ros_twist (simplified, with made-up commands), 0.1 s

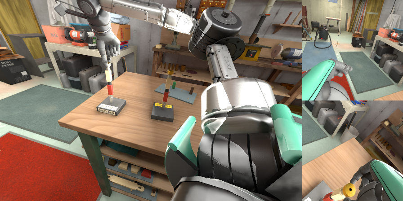R 556 -354 1164, -1 0 -100, 63 -78 -1, 18, tips 14 24 124, 15 70 126, 6 44 71, -10 40 63, -21 39 56. L 448 54 1235, 38 -65 -66, -91 -38 -15, 96, tips 15 12 123, 21 -106 124, 4 -106 125, -13 -107 122, -28 -104 102. Base. Head -52 30. Camera 109 -72 1319, 47 -68 -56, -78 -62 9

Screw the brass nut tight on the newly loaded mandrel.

right_twist: {linear: {x: 0.001, y: -0.003, z: 0.003}, angular: {x: -0.02, y: 0.01, z: 2.01}}
right_gripper: {position: 0.018}
right_thumb: {thumb_x: 0.000, thumb_y: 0.000, thumb_z: 0.000}
right_index: {index_x: 0.000, index_y: 0.000, index_z: 0.000}
right_middle: {middle_x: 0.000, middle_y: 0.000, middle_z: 0.000}
right_ring: {ring_x: 0.001, ring_y: 0.000, ring_z: 0.015}
right_little: {little_x: 0.000, little_y: 0.000, little_z: 0.000}
left_twist: {linear: {x: 0.000, y: 0.000, z: 0.000}, angular: {x: 0.00, y: 0.00, z: 0.00}}
left_gripper: {position: 0.096}
left_thumb: {thumb_x: 0.000, thumb_y: 0.000, thumb_z: 0.000}
left_index: {index_x: 0.000, index_y: 0.000, index_z: 0.000}
left_middle: {middle_x: 0.000, middle_y: 0.000, middle_z: 0.000}
left_ring: {ring_x: 0.000, ring_y: 0.000, ring_z: 0.000}
left_little: {little_x: 0.000, little_y: 0.000, little_z: 0.000}
cmd_vel: {linear: {x: 0.000, y: 0.000}, angular: {z: 0.00}}
head: {pan: 0.00, tilt: 0.00}
